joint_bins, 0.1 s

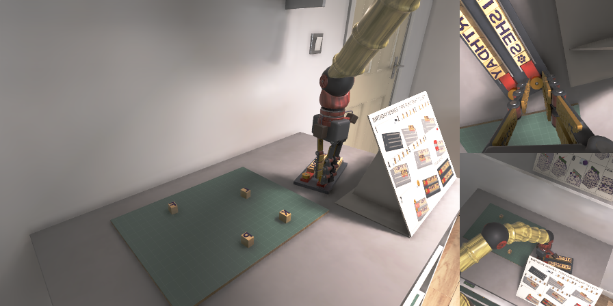R joints 37 36 29 74 0 41 -105, 561 -395 49, 0 0 -100, -93 37 0, 22. Torso joints 246. Base. Camera 307 345 445, 59 -70 -40, -77 -64 -1

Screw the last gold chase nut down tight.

128 129 128 127 127 129 174 32 128 128 128 128
